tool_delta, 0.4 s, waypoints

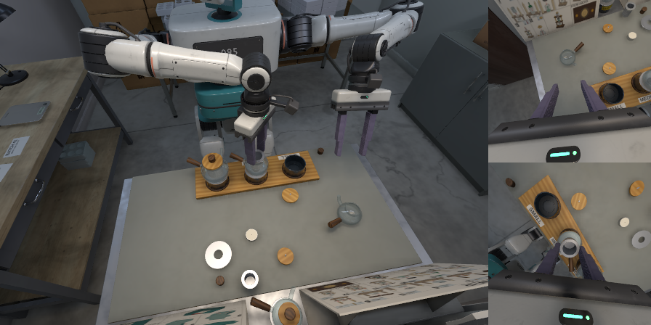R 13 511 424, 0 100 0, -51 0 -86, 48. L 280 498 415, -1 88 -47, -100 0 1, 57. Base. Camera 648, -4 79 61, 100 4 0

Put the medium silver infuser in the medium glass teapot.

R499500504500500500510 B500500500
